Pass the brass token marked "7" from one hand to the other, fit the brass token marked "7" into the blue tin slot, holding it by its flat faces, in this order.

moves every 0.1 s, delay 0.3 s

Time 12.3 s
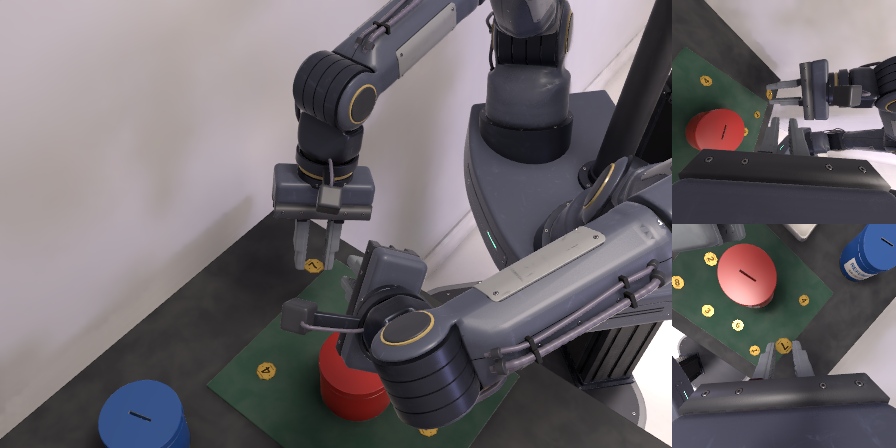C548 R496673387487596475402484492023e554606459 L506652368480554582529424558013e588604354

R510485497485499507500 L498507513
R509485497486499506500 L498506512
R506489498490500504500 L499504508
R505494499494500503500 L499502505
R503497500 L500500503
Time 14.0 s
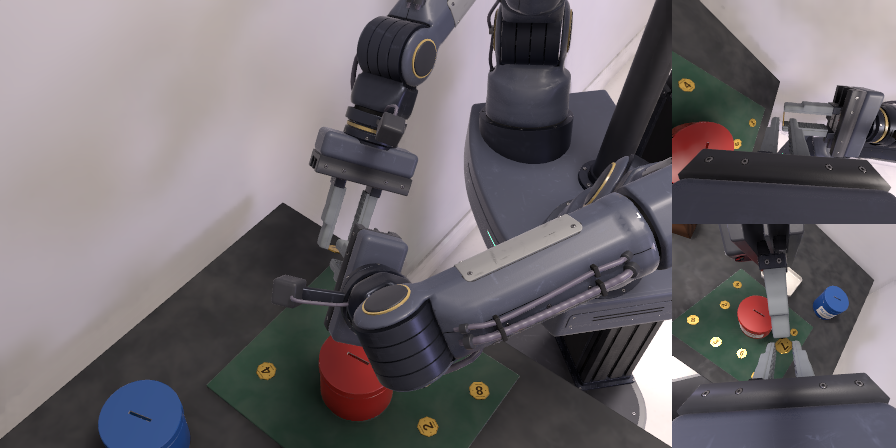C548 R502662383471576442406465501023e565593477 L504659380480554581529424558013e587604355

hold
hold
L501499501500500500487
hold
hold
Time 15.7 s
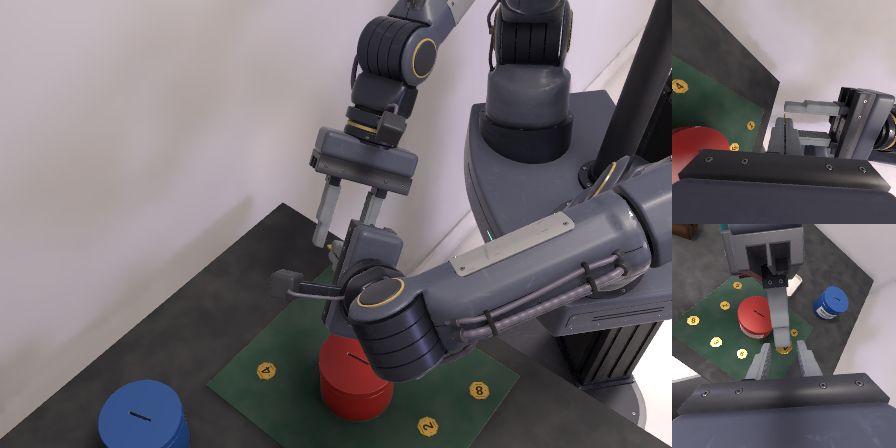C548 R502662383471576442406465501036e565593477 L503661382480554582529424558001e586604355

R510483525 L481497474490500504500
R512483532 L468503471485499505500
R513486536 L461507473483499506500
R513489535 L460509476482499507500
R512490533 L459510475482499507500
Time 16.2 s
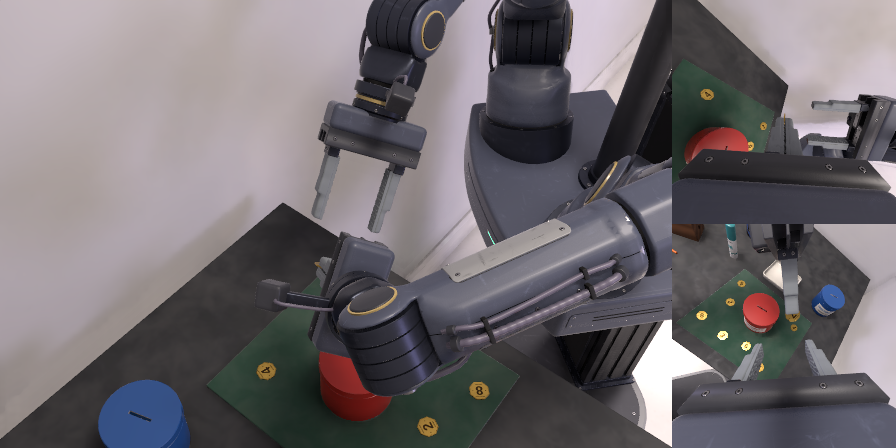C548 R506656391471576442406465501060e568590483 L497659373478561576532431565001e584605354

R510492528 L457510474482498507500e472515498
R506494518 L458510475482498507500e472515500
R504497510 L459509475482499507500e471514503
L457508474481499507500e469515506
L458509475482499507500
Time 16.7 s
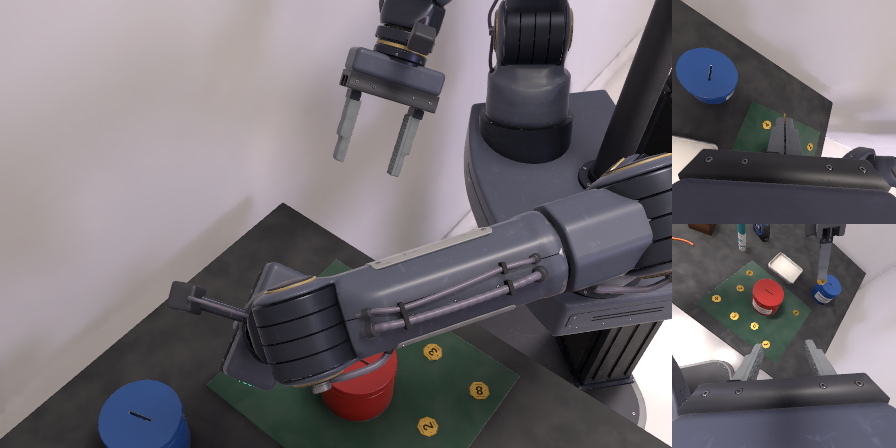C548 R511651407471576442406465501060e574586501 L475664359468578553537459583001e570612352

L460510476482498507500
L467515480485499506500
L478522487490499504500
L489523493494499503500
R501499501 L496516498
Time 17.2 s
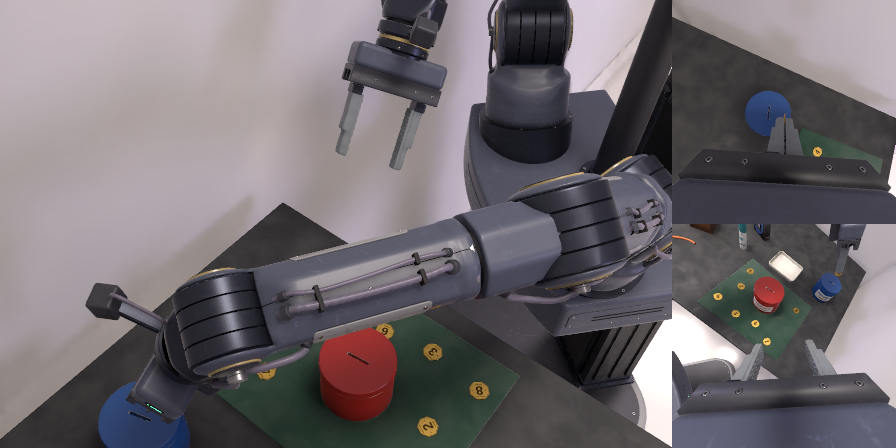C548 R512651409471576442406465501060e575586503 L452670345457586525539493592001e554621356

L500508500
hold
L501500501
hold
hold
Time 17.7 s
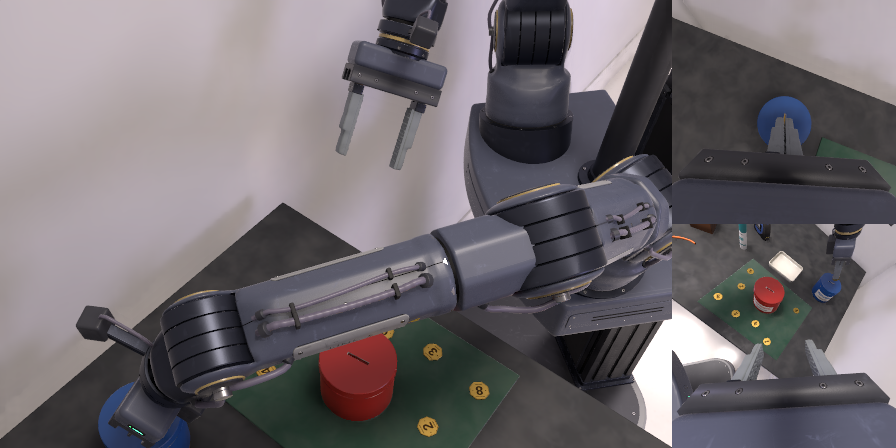C548 R512650409471576442406465501060e575586503 L448679343454587519538500592001e550625356

hold
L501499502
L501501502
L500503502
L500504502
L500504503
L501503502
L501503501
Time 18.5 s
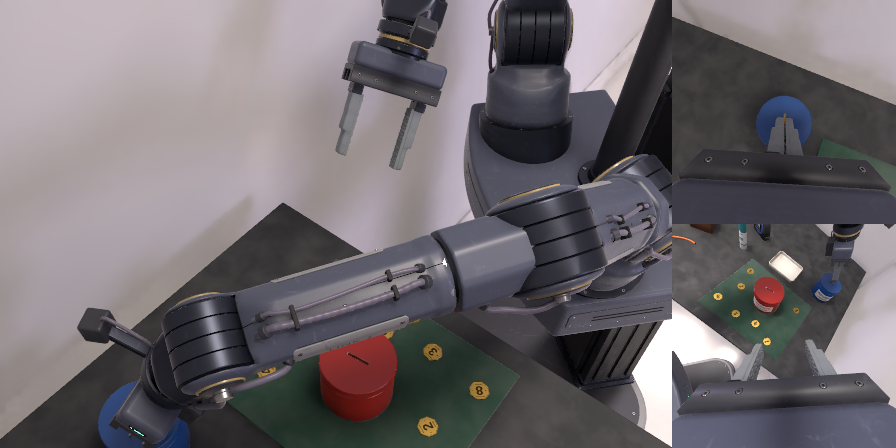C548 R512650409471576442406465501060e575586503 L448680343454586519538500592001e550625356

L501503501
L501503501
L501503501
L501502501
hold
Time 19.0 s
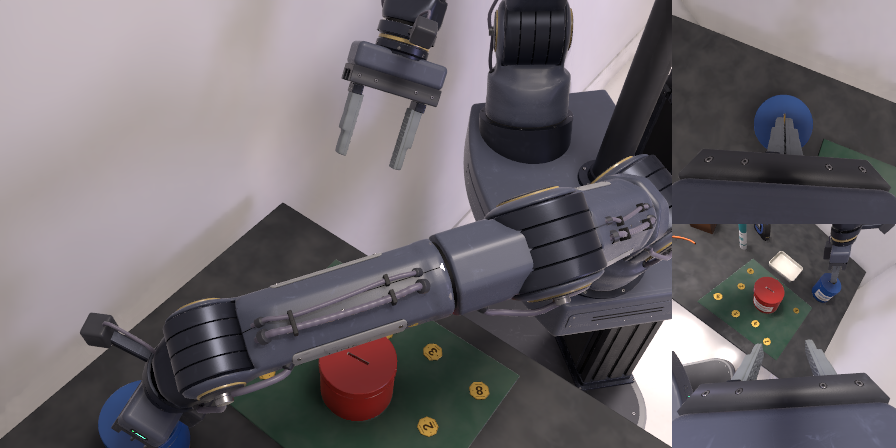C548 R512650409471576442406465501060e575586503 L447683343454586519538500592001e550625355

hold
L501498501500500500510
L501498501500500500508
hold
hold
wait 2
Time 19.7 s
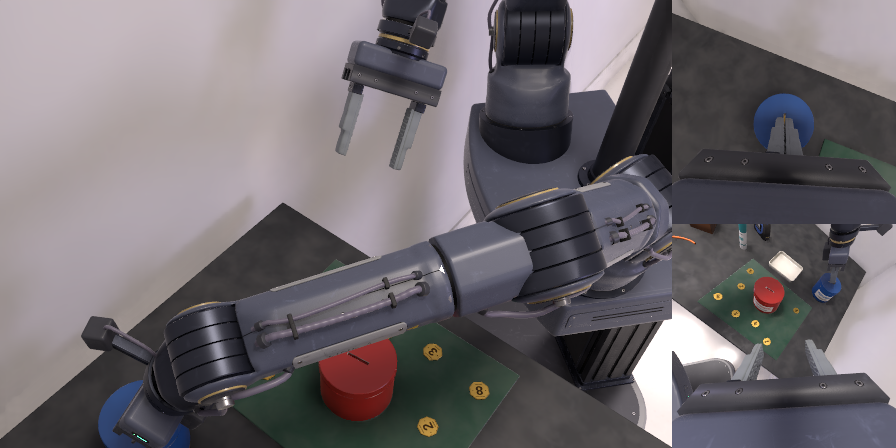C548 R512650409471576442406465501060e575586503 L448684343454587519538500592002e550625355

L501498501
L502493501
L504485500500500500523
L507473499
L508465498500500500533
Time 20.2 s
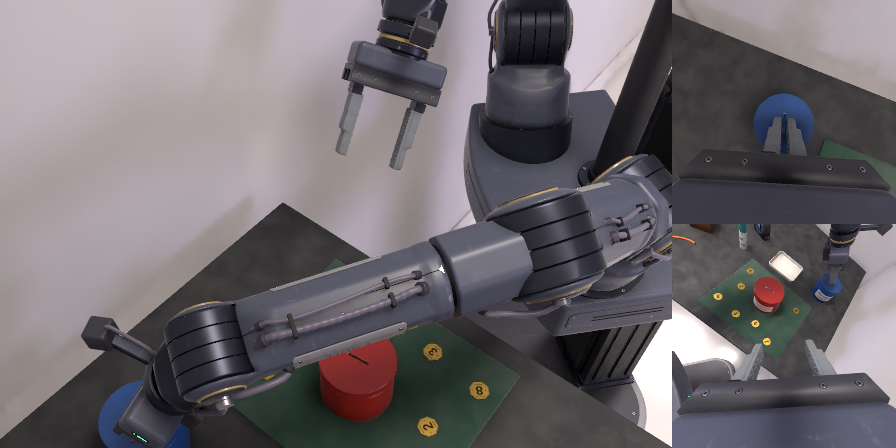C548 R512650409471576442406465501060e575586503 L448684343454587519538500592008e550625355

L509463498
L508467499
L506475500
L504484501
L502493501
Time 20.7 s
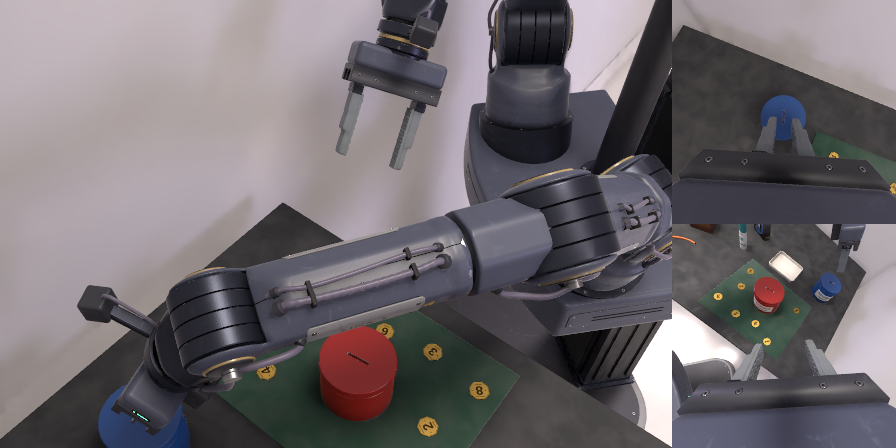C548 R512650409471576442406465501060e575586503 L451668342454587519538500592028e552621357

L501497501
hold
hold
hold
hold
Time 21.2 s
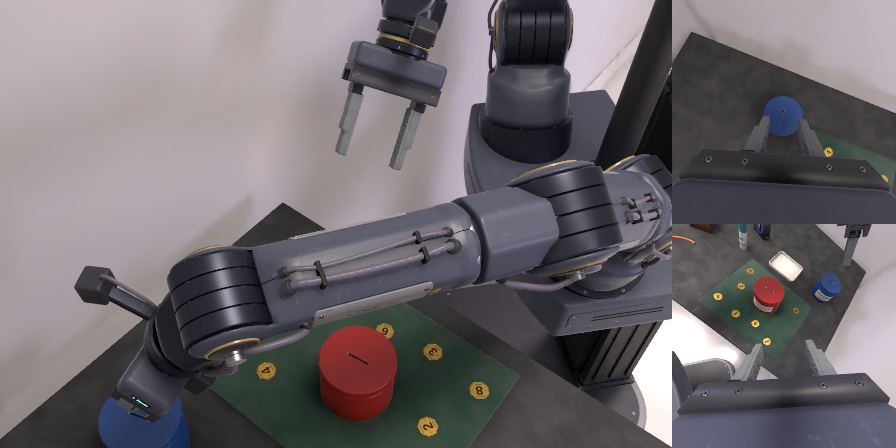C548 R512650409471576442406465501060e575586503 L452663341454587519538500592041e552619358

hold
hold
hold
hold
hold
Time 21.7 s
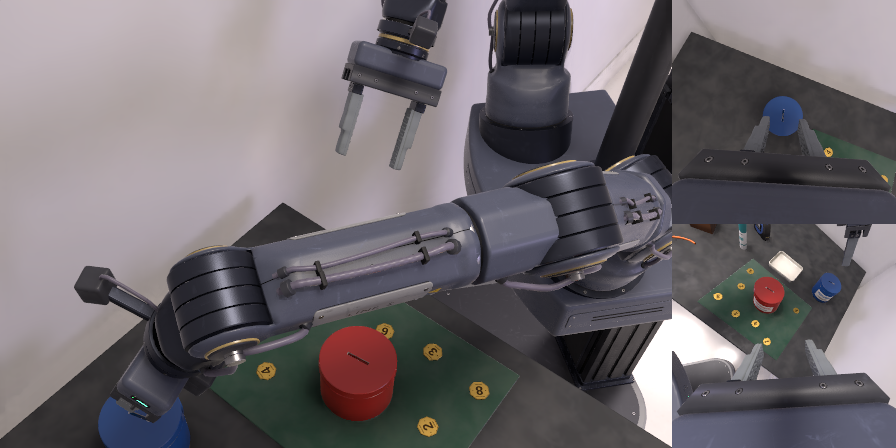C548 R512650409471576442406465501060e575586503 L452663341454587519538500592041e552619358

done
